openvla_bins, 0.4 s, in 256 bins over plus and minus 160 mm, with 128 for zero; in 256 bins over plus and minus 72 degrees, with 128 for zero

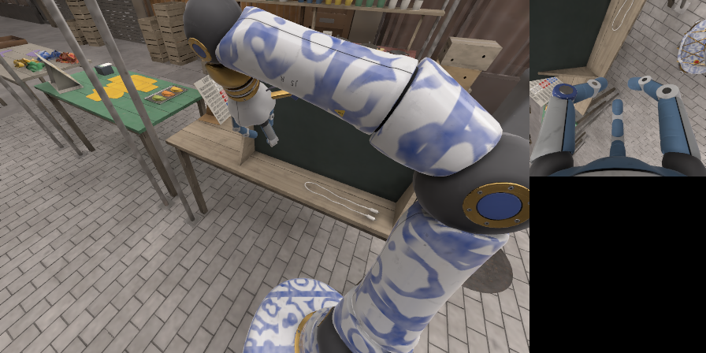R -2 -106 481, 23 29 93, -44 88 -17, 35, tips 0 -25 146, 22 13 146, -22 13 146. Base. Head 0 46. Camera 774, 0 -70 -72

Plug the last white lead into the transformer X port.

128 128 128 128 128 128 63 128 128 128 128 128 128 128 128 128 146 150 118 128 128
